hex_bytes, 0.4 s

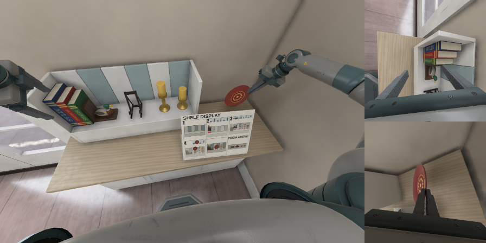R 430 493 620, -32 91 28, 89 39 -24, 5. L -547 344 357, -24 90 36, -30 -42 85, 112. Base. Camera 1524, 0 79 61, 100 0 0

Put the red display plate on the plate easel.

7E165E5496B164C380FFF800803804800800800204800800800
